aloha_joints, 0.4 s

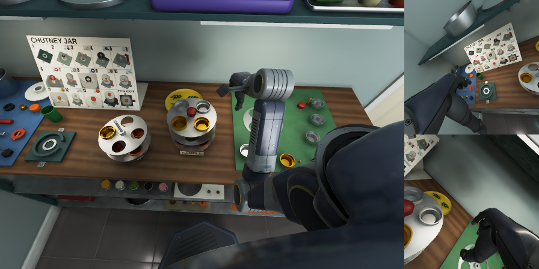R joints 2 20 18 122 1 -95 -9, 468 -301 199, 16 -3 -99, 96 -21 16, 42, tips 15 7 124, 14 87 125, 6 43 74, -10 41 66, -21 39 60. L joints 69 87 -48 94 76 -97 19, 485 367 394, 0 0 -100, -100 0 0, 96, tips 15 12 123, 21 -106 124, 4 -106 125, -13 -107 122, -28 -104 102. Torso joints 648. Base. Head -22 57. Camera 98 -26 656, 50 -21 -84, -38 -92 0
[1.200, 1.526, -0.841, 1.649, 1.323, -1.698, 0.324, 1.00, 0.015, 0.012, 0.123, 0.021, -0.106, 0.124, 0.004, -0.106, 0.125, -0.013, -0.107, 0.122, -0.028, -0.104, 0.102, 0.039, 0.347, 0.309, 2.131, 0.020, -1.659, -0.153, 0.44, 0.015, 0.007, 0.124, 0.014, 0.087, 0.125, 0.006, 0.043, 0.074, -0.010, 0.041, 0.066, -0.021, 0.039, 0.060, 0.648, 0.000, 0.000, 0.000, -0.392, 0.996]

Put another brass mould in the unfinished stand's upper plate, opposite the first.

[1.200, 1.527, -0.842, 1.649, 1.323, -1.697, 0.324, 1.00, 0.015, 0.012, 0.123, 0.021, -0.106, 0.124, 0.004, -0.106, 0.125, -0.013, -0.107, 0.122, -0.028, -0.104, 0.102, 0.227, 0.274, 0.443, 2.124, 0.152, -1.708, -0.338, 0.44, 0.015, 0.008, 0.124, 0.014, 0.087, 0.125, 0.006, 0.044, 0.074, -0.010, 0.041, 0.066, -0.021, 0.039, 0.059, 0.648, 0.000, 0.000, 0.000, -0.392, 0.996]
